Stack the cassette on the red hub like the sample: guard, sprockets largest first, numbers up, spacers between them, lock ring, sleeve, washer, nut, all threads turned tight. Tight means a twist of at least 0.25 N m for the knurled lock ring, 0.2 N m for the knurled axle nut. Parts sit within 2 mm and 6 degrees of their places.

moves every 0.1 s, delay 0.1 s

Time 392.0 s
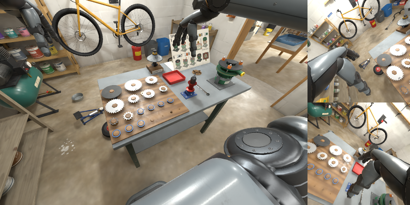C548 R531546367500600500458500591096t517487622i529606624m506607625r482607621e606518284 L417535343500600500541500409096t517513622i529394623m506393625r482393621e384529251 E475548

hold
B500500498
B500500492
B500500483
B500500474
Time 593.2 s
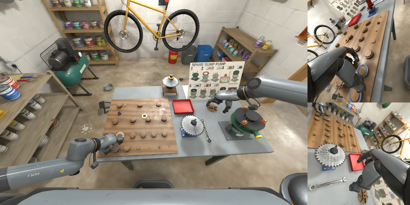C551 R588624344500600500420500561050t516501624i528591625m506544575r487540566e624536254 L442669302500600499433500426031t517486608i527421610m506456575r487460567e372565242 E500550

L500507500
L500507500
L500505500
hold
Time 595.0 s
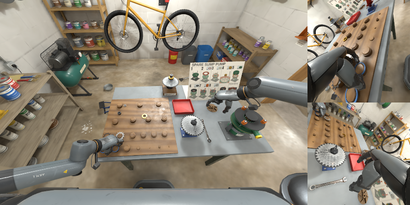C550 R588624344500600500420500561050t516501624i528591625m506544575r487540566e624536255 L442673303500600500433500426022t517481608i526430608m506456572r487460564e372568242 E500550

Lm500500497
Lm500500497r500499498
hold
L501498501
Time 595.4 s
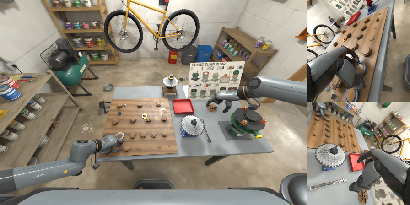C550 R588624344500600500420500561050t516501624i528591625m506544575r487540566e624536255 L442673303500600500433500426021t517481608i526430608m506456568r487459561e372568242 E500550

L501495501
L501492501
L501489500
L503484501t500495498i500506499m500500498r500500498
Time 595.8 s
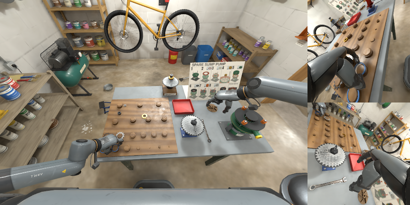C551 R588624344500600500420500561050t516501624i528591625m506544575r487540566e624536254 L442669302500600499433500426021t517480608i526430609m506456568r487459561e372565242 E500550

L507479502
L516478504t500494498i499507498m500500497r500499497
L529480507501501500500
L540481509501501499500t501495499i500505498m500499498r500499498
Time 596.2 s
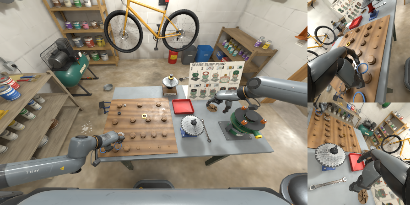C550 R588624344500600500420500561050t516501624i528591625m506544575r487540566e624536255 L449660305500600500433501426013t517475606i526436607m506456565r487458558e372562246 E500550

L546482510501501499500t501497500i500504499e506517524
L547482511501501499500t500499502i500502502m500500510r500502509
L531487507t500498502i500502503m500501511
L511495502t500497501i500502502
